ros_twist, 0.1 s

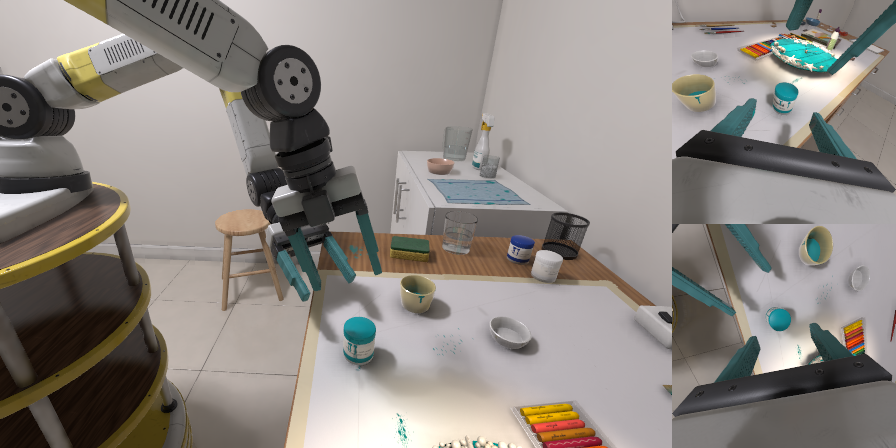R 759 -135 912, 31 1 -95, 95 6 31, 80. L 728 -53 834, 55 -72 -43, -80 -60 -1, 85. Camera 762 -544 1178, -4 91 -42, 100 5 2

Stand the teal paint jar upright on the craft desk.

right_twist: {linear: {x: -0.035, y: -0.004, z: 0.059}, angular: {x: 0.00, y: -0.34, z: 0.00}}
right_gripper: {position: 0.080}
left_twist: {linear: {x: -0.043, y: 0.064, z: 0.080}, angular: {x: 0.19, y: 0.13, z: -0.03}}
left_gripper: {position: 0.085}
